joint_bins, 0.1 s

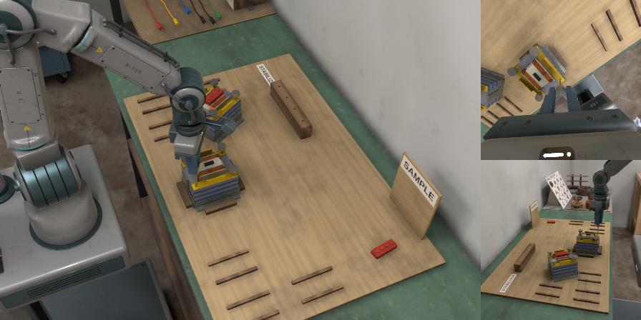R joints 84 -4 74 135 5 46 -160, 366 -42 169, 0 0 -100, -55 -83 0, 21. Torso joints 457. Base. Camera 143 -849 1138, 25 61 -76, 92 -39 -1

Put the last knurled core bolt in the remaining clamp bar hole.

130 136 134 129 118 124 139 25 128 128 128 128
